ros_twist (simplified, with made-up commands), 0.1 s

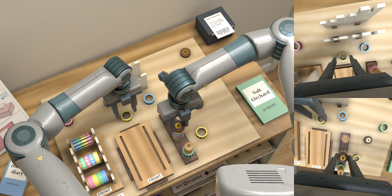R 474 -71 111, 0 0 -100, -1 -100 0, 42. L 626 61 65, 0 0 -100, 0 -100 0, 54. Base. Camera -10 209 1279, 47 -17 -87, -42 -90 -5

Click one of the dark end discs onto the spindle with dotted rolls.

right_twist: {linear: {x: 0.000, y: 0.000, z: -0.010}, angular: {x: 0.00, y: 0.00, z: 0.00}}
right_gripper: {position: 0.027}
left_twist: {linear: {x: 0.001, y: 0.002, z: -0.039}, angular: {x: 0.00, y: 0.00, z: 0.00}}
left_gripper: {position: 0.054}
cmd_vel: {linear: {x: 0.000, y: 0.000}, angular: {z: 0.00}}
